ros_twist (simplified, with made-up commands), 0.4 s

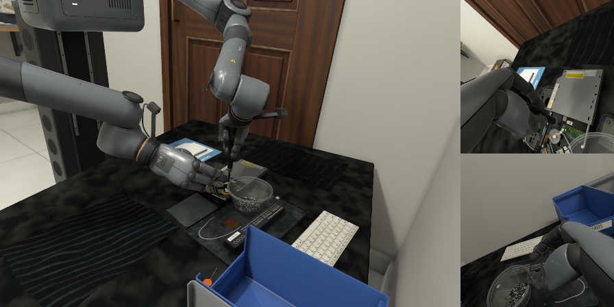R 541 -29 638, 30 81 -50, 94 -34 1, 8, tips 16 29 123, 25 64 125, 6 44 75, -13 40 67. L 486 128 620, -7 -3 -100, 79 -62 -3, 8, tips 16 -34 123, 24 -58 124, 6 -59 124, -14 -43 56. Base. Camera 883 -468 960, -50 74 -44, 81 59 7

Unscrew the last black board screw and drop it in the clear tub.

right_twist: {linear: {x: 0.000, y: 0.000, z: 0.000}, angular: {x: 0.00, y: 0.00, z: 0.00}}
right_gripper: {position: 0.008}
right_thumb: {thumb_x: 0.000, thumb_y: 0.000, thumb_z: 0.000}
right_index: {index_x: 0.000, index_y: 0.000, index_z: 0.000}
right_middle: {middle_x: 0.000, middle_y: 0.000, middle_z: 0.000}
right_ring: {ring_x: 0.000, ring_y: 0.000, ring_z: 0.000}
left_twist: {linear: {x: 0.000, y: 0.001, z: -0.004}, angular: {x: 0.00, y: 0.00, z: 0.00}}
left_gripper: {position: 0.000}
left_thumb: {thumb_x: 0.000, thumb_y: 0.000, thumb_z: 0.000}
left_index: {index_x: 0.000, index_y: 0.000, index_z: 0.000}
left_middle: {middle_x: 0.000, middle_y: 0.000, middle_z: 0.000}
left_ring: {ring_x: 0.000, ring_y: 0.000, ring_z: 0.000}
cmd_vel: {linear: {x: 0.000, y: 0.000}, angular: {z: 0.000}}
